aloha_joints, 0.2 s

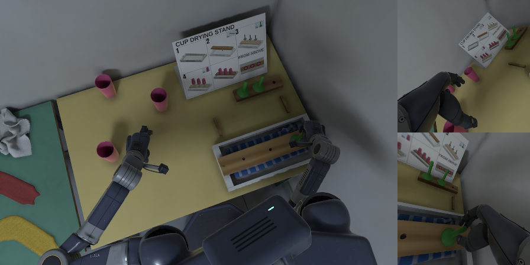R joints 33 3 4 117 12 -83 -16, 400 -379 949, 5 -1 -100, 95 -31 5, 20, tips 15 29 124, 24 64 126, 6 64 126, -10 42 57, -22 41 52. L joints 83 82 -91 126 58 -54 36, 441 240 1073, 15 -4 -99, -96 24 -15, 88, tips 15 4 124, 23 -98 125, 6 -98 125, -10 -40 66, -21 -39 59. Torso joints 660. Base. Camera 107 113 2173, 30 -6 -95, -20 -98 0
[1.443, 1.431, -1.592, 2.193, 1.009, -0.950, 0.629, 0.91, 0.015, 0.004, 0.124, 0.023, -0.098, 0.125, 0.006, -0.098, 0.125, -0.010, -0.040, 0.066, -0.021, -0.039, 0.059, 0.570, 0.057, 0.078, 2.049, 0.217, -1.442, -0.282, 0.21, 0.015, 0.029, 0.124, 0.024, 0.064, 0.126, 0.006, 0.064, 0.126, -0.010, 0.042, 0.057, -0.022, 0.041, 0.052, 0.660, 0.000, 0.000, 0.000]

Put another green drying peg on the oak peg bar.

[1.441, 1.431, -1.592, 2.191, 1.009, -0.950, 0.629, 0.91, 0.015, 0.004, 0.124, 0.023, -0.098, 0.125, 0.006, -0.099, 0.125, -0.010, -0.040, 0.066, -0.021, -0.039, 0.060, 0.547, 0.171, 0.064, 2.074, 0.186, -1.573, -0.227, 0.31, 0.015, 0.024, 0.124, 0.024, 0.070, 0.125, 0.006, 0.070, 0.126, -0.010, 0.040, 0.062, -0.021, 0.039, 0.055, 0.660, 0.000, 0.000, 0.000]
